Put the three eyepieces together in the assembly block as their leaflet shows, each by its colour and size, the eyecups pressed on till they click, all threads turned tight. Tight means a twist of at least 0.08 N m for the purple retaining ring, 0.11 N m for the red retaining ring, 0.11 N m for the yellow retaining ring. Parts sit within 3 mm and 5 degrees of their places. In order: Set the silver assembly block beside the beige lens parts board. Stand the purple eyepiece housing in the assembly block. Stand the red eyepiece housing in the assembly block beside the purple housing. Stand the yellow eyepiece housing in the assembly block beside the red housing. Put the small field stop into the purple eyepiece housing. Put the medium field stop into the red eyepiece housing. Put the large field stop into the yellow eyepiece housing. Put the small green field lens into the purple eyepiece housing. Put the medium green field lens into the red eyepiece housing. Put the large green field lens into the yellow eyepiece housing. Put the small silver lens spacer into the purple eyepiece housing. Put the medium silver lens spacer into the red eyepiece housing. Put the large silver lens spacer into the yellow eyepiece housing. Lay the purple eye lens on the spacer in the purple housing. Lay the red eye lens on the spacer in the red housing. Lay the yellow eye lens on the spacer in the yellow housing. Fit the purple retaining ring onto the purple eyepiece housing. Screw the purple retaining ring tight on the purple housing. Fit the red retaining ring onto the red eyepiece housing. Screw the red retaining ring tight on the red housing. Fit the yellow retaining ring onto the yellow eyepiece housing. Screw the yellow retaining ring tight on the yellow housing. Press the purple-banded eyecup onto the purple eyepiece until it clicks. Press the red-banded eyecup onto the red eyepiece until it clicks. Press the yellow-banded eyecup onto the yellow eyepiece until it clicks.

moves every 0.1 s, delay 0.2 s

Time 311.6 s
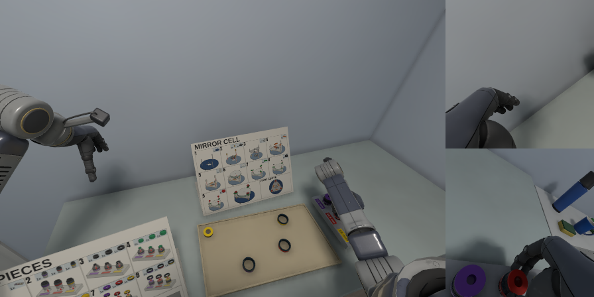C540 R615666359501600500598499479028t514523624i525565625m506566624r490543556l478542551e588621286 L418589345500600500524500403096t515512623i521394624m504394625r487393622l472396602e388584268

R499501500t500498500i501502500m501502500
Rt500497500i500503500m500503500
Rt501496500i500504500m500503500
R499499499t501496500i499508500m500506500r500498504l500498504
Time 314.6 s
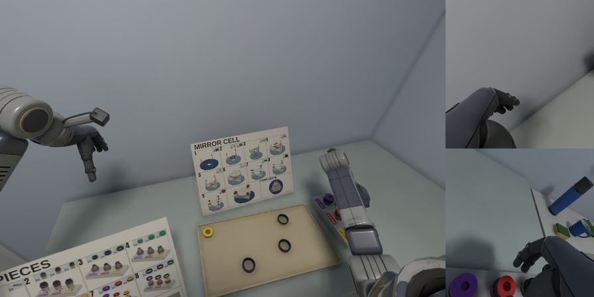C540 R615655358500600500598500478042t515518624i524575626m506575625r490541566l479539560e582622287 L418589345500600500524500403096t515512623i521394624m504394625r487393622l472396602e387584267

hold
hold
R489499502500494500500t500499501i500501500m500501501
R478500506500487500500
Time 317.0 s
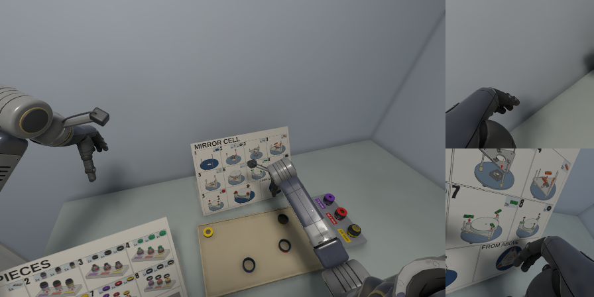C540 R551656377500600500542500591044t515517624i524576626m506576625r490541566l479539560e572628285 L418589345500600500524500403096t515512623i521394624m504394625r487393622l472396602e387584267

R473499493500482500500
R473499491500482501500
R473500489500482501500
R474500487500482500500
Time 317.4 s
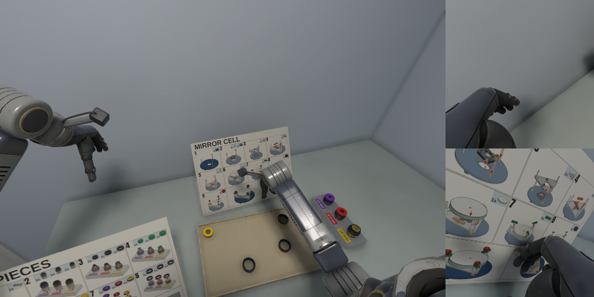C540 R539656375500600500514500599044t515517624i524576626m506576625r490541566l479539560e572629283 L418589345500600500524500403096t515512623i521394624m504394625r487393622l472396602e387584268

R473500485500482500500
R473499483500482500500
R474500482500482500500
R475500481500482501500e502501497
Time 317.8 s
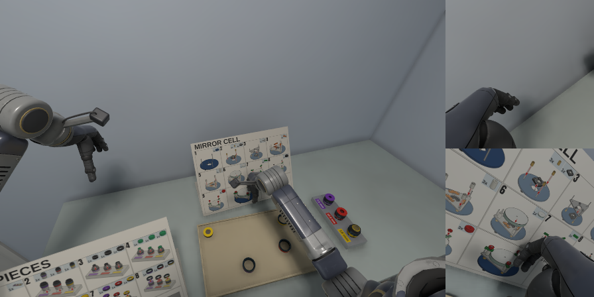C540 R527656369500600500487500599044t515517624i524576626m506576625r490541566l479539560e571631280 L418589345500600500524500403096t515512623i521394624m504394625r487393622l472396602e387584268

R474499481500482501500
R474500482500482500500
R474500482500481500500
R474500481500481500500
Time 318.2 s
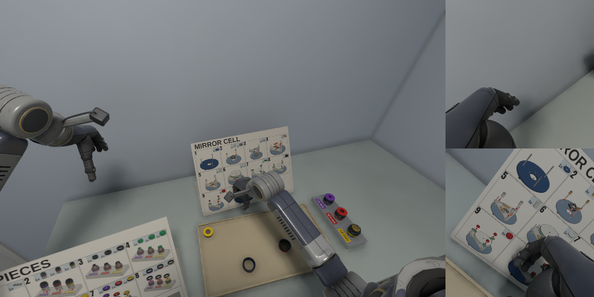C540 R515656361500600500460500592044t515517624i524576626m506576625r490541566l479539560e571631279 L418589345500600500524500403096t515512623i521394624m504394625r487393622l472396602e387584268

R474500481500482501500
R474501481499482501500
R474502481499482500500
R474503482500482500500e501495510
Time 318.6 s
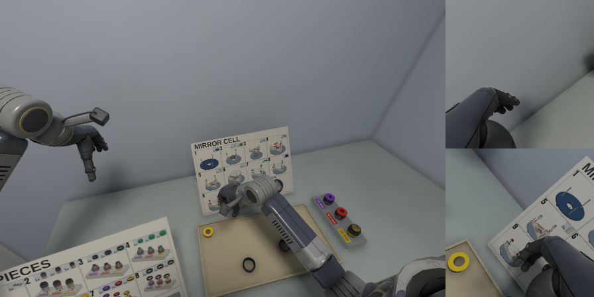C540 R504656353500600500436500576044t515517624i524576626m506576625r490541566l479539560e571631280 L418589345500600500524500403096t515512623i521394624m504394625r487393622l472396602e388584268

R474507482500482500500e501495509
R476511482500483500500
R480517485500486501500
R486521489500490501500
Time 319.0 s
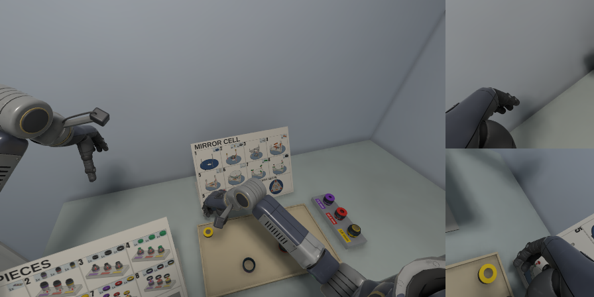C540 R492660345500600500417501556044t515517624i524576626m506576625r490541566l479539560e571630283 L418589345500600500524500403096t515512623i521394624m504394625r487393622l472396602e388584268

R493520494500494500500
R498515498
R500508499
hold
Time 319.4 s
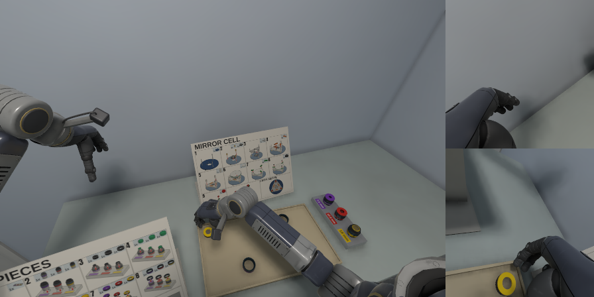C540 R488668343500600500412500547044t515517624i524576626m506576625r490541566l479539560e569631282 L418589345500600500524500403096t515512623i521394624m504394625r487393622l472396602e388584268

hold
hold
R501506499
R501513499
R501513499
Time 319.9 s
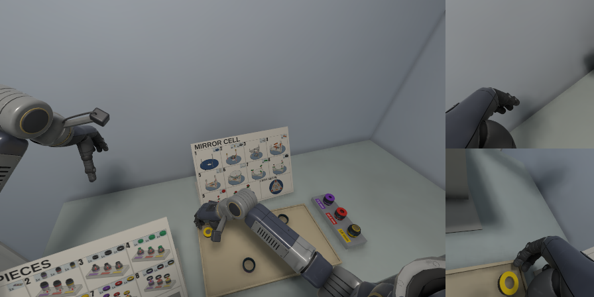C540 R488669342500600500412500547044t515517624i524576626m506576625r490541566l479539560e569631281 L418589345500600500524500403096t515512623i521394624m504394625r487393622l472396602e388584268

R501509499
R501505499
hold
hold
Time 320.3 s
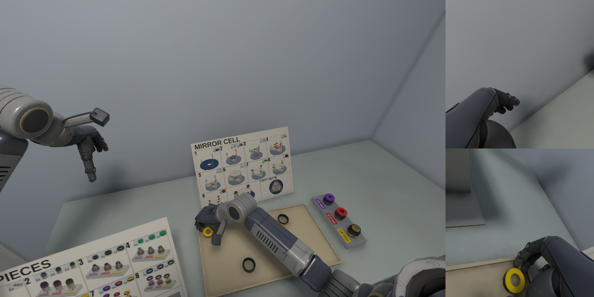C540 R488675342500600500412500547044t515517624i524576626m506576625r490541566l479539560e568632279 L418589345500600500524500403096t515512623i521394624m504394625r487393622l472396602e388584268

Rt500505500i500494500m500495500
hold
Rm500495500
Rt500504500i499494500m500495500
Rt500503500i499494500m500495500
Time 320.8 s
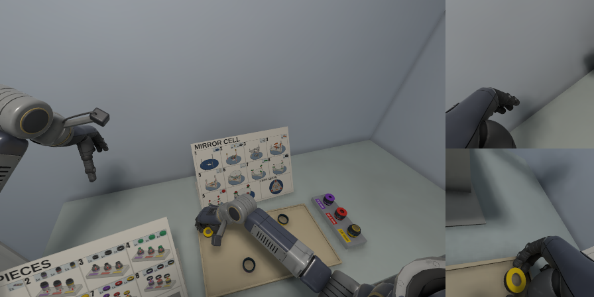C540 R488675342500600500412500548036t515521624i524572626m506572625r490541566l479539560e568632279 L418589345500600500524500403096t515512623i521394624m504394625r487393622l472396602e388584268

Rt500503500i500493499m500495500
Rt500501500i500497499m500499500
Rt500507499i500496499m500498499r500500499l500500499
Rt501513497i499495499m500496498r500500497l500500497
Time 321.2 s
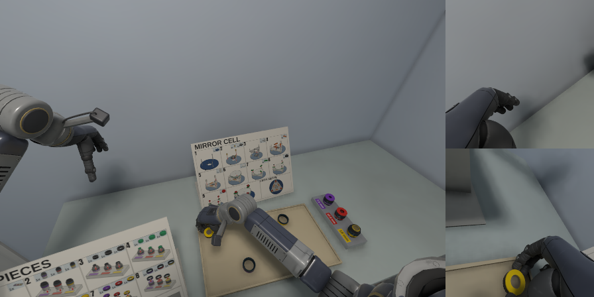C540 R488675342500600500412500548032t515521625i524568626m506568626r490541566l479539560e568632279 L418589345500600500524500403096t515512623i521394624m504394625r487393622l472396602e388584268

Rt501516496i499493498m500494497
Rm500494498r500500497
Ri499491498m500493498r500500497l501500498
Rl501501498
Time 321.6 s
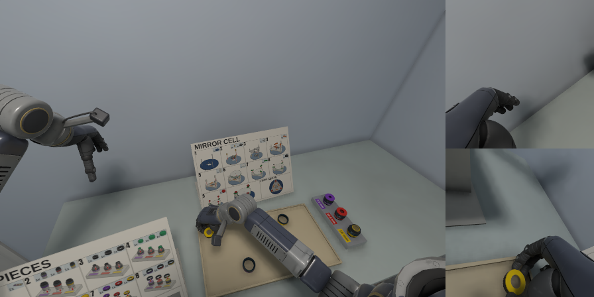C540 R488675342500600500412500548030t515523624i524568626m506568625r490540563l479539557e568632280 L418589345500600500524500403096t515512623i521394624m504394625r487393622l472396602e388584268

Rt502514497r500500497l501501498
Rr500500497l500500498
R501496499
R501490499r500501497l500500498
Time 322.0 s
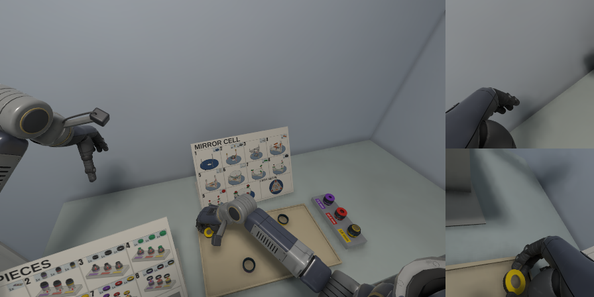C540 R488675342500600500412500548030t515523624i525568626m507568625r490540560l479540554e568632279 L418589345500600500524500403096t515512623i521394624m504394625r487393622l472396602e388584268

R501482499
R503475499e505495509
R510470499500502500500r499501499l500501499e508495506
R522469499500504500500e510497499
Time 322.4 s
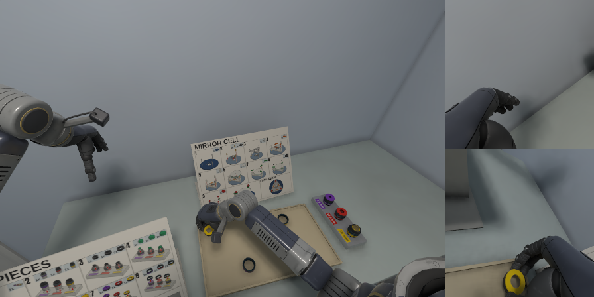C540 R489667342500600500412500548030t515523624i525568626m507568625r491541557l479540552e569631281 L418589345500600500524500403096t515512623i521394624m504394625r487393622l472396602e388584268

R534475499500505500500e512501488
R545485499500506500500r500501499l500501499e511506476
R551494498500507500500e507508468
R553499498500508500500e503508467
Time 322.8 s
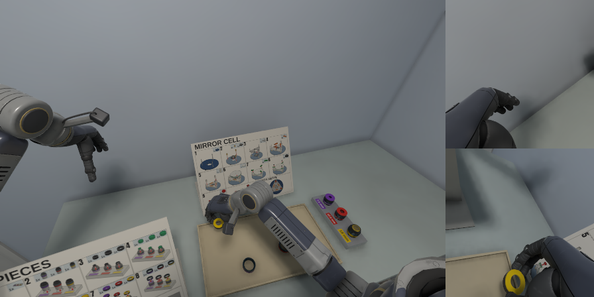C540 R502657342500600500416500554030t515523624i525568626m507568625r490542556l478541552e574632275 L418589345500600500524500403096t515512623i521394624m504394625r487393622l472396602e388584267

R553500498500508500500e500506470
R553500498499508500500e499505475
R553500498499508499500e498503479
R553501499500508499500e499502483
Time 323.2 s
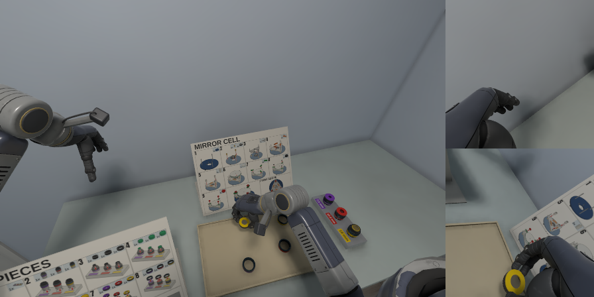C540 R525657342499600500423499564030t515523624i525568626m507568625r490543556l478542551e574635261 L418589345500600500524500403096t515512623i521394624m504394625r487393622l472396602e387584268

R553500499500508500500
R553500498500508500500
R553500498500508499500
R553500498499508499500
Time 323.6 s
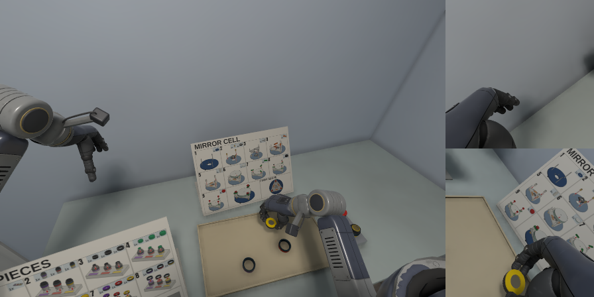C540 R549657342499600501432499573030t515523624i525568626m507568625r490543556l478542551e573636254 L418589345500600500524500403096t515512623i521394624m504394625r487393622l472396602e387584268

R553500498499508500500e505498501
R553499499500508500500e500500504
R551500499500508499500e505498505
R552500498500508499500e509497506
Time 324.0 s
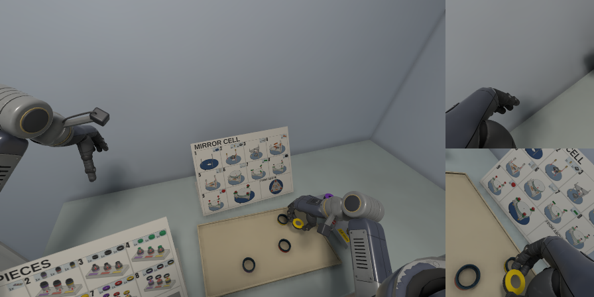C540 R572657342499600500442499581030t515523624i525568626m507568625r490543556l478542551e574635254 L418589345500600500524500403096t515512623i521394624m504394625r487393622l472396602e387584268

R553499498500508500500
R552499498500508500500
R551500498500508499500
R547500498500507499500
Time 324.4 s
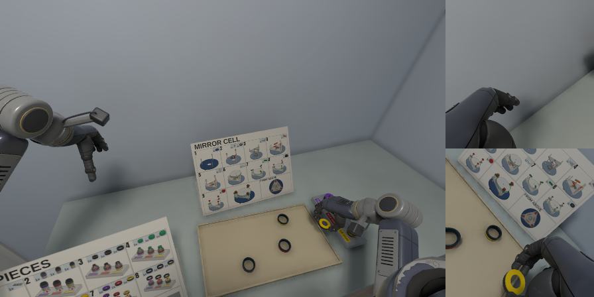C540 R595657341499600500452500588030t515523624i525568626m507568625r490543556l478542551e580633256 L418589345500600500524500403096t515512623i521394624m504394625r487393622l472396602e387584268

R542500499500507500500
R535500499500506500500
R526502499500504499500
R517504499501503499500
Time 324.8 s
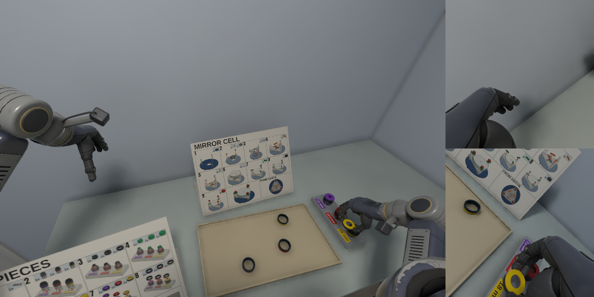C540 R614657341499600500461500592030t515523624i525568626m507568625r490543556l478542551e588629258 L418589345500600500524500403096t515512623i521394624m504394625r487393622l472396602e387584268

R509503498
R504501498
hold
hold
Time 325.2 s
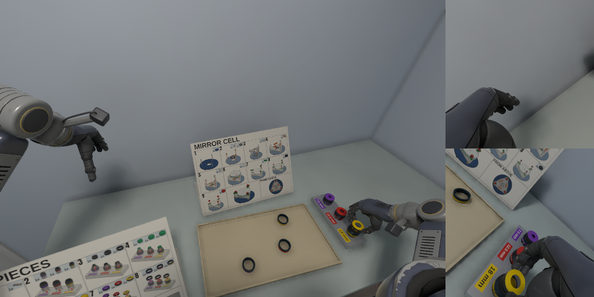C540 R619659341500600500464499593030t515523624i525568626m507568625r490543556l478542551e589628258 L418589345500600500524500403096t515512623i521394624m504394625r487393622l472396602e387584268

hold
R499499499
hold
R498499499
Rt503515497i498491498
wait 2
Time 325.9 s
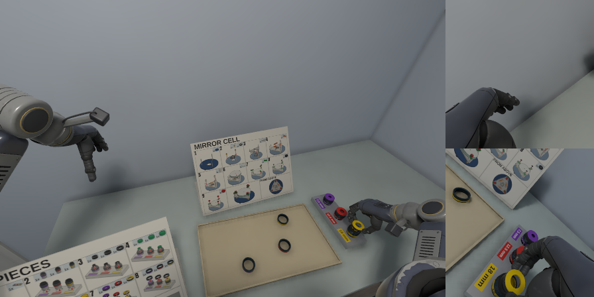C540 R619659341500600500464499593030t515523624i525568626m507568625r490543556l478542551e589628258 L418589345500600500524500403096t515512623i521394624m504394625r487393622l472396602e387584268

R500502499
R500505499
R500506499t500515497
R500505499
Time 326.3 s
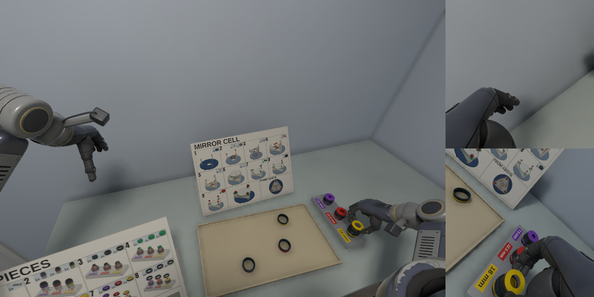C540 R619660341500600500464500593030t517523624i524568626m507567625r490543556l478542551e588628258 L418589345500600500524500403096t515512623i521394624m504394625r487393622l472396602e387584268

R500505499
R499505499
hold
hold
